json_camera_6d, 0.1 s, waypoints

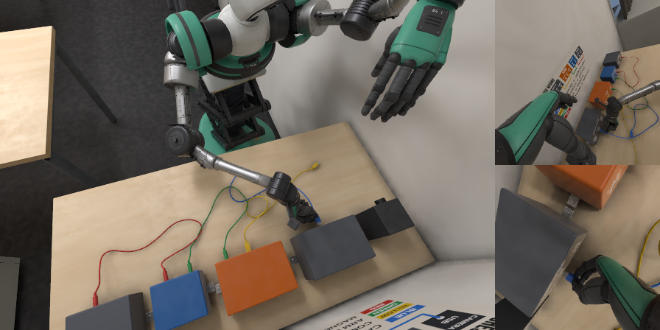R 229 159 740, 92 12 37, -36 64 68, 0, tips 22 55 118, 22 73 127, 4 68 126, -9 33 68, -19 34 62. L 234 -140 414, -10 50 86, 38 -78 50, 96, tips 15 12 123, 21 -106 124, 4 -106 125, -13 -107 122, -28 -104 102. Base. Camera 1516, 6 -44 -90
{"right": {"position": [0.229, 0.159, 0.740], "rotation": [0.159, 0.761, -0.629, -0.358, 0.638, 0.682], "gripper": 0.000, "thumb": [0.022, 0.055, 0.118], "index": [0.022, 0.073, 0.127], "middle": [0.004, 0.068, 0.126], "ring": [-0.009, 0.033, 0.068], "little": [-0.019, 0.034, 0.062]}, "left": {"position": [0.234, -0.140, 0.414], "rotation": [-0.920, -0.375, 0.114, 0.380, -0.781, 0.496], "gripper": 0.096, "thumb": [0.015, 0.012, 0.123], "index": [0.021, -0.106, 0.124], "middle": [0.004, -0.106, 0.125], "ring": [-0.013, -0.107, 0.122], "little": [-0.028, -0.104, 0.102]}, "base": [0.000, 0.000, 0.000]}

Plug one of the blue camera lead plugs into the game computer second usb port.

{"right": {"position": [0.229, 0.159, 0.740], "rotation": [0.157, 0.761, -0.630, -0.358, 0.638, 0.681], "gripper": 0.000, "thumb": [0.023, 0.067, 0.110], "index": [0.021, 0.058, 0.124], "middle": [0.004, 0.063, 0.124], "ring": [-0.010, 0.033, 0.067], "little": [-0.018, 0.034, 0.062]}, "left": {"position": [0.235, -0.139, 0.414], "rotation": [-0.926, -0.363, 0.106, 0.365, -0.784, 0.501], "gripper": 0.096, "thumb": [0.015, 0.012, 0.123], "index": [0.021, -0.106, 0.124], "middle": [0.004, -0.106, 0.125], "ring": [-0.013, -0.107, 0.122], "little": [-0.028, -0.104, 0.102]}, "base": [0.000, 0.000, 0.000]}
